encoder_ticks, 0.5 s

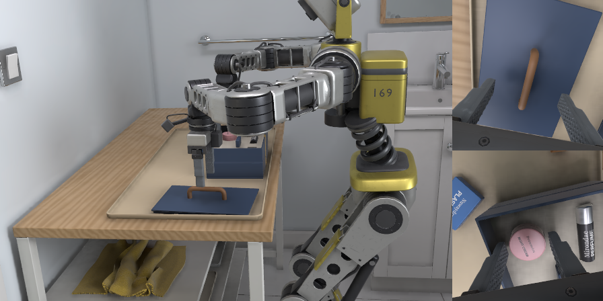R joints 83 35 -83 115 -94 95 -18, 378 -99 88, 0 0 -100, -99 -11 0, 54. L joints 90 67 -93 125 -92 87 -120, 353 255 78, 0 0 -100, 2 -100 0, 83. Torso joints 350. Base. Camera -18 1411 534, 25 -92 -31, -97 -25 -5
2989,2448,1102,3352,974,3127,1848,54,3067,2811,989,3473,999,3042,679,83,350,0,0,2048

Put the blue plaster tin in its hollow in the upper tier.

3026,2452,1134,3296,1015,3161,1711,54,3067,2811,989,3473,999,3042,679,83,350,0,0,2048
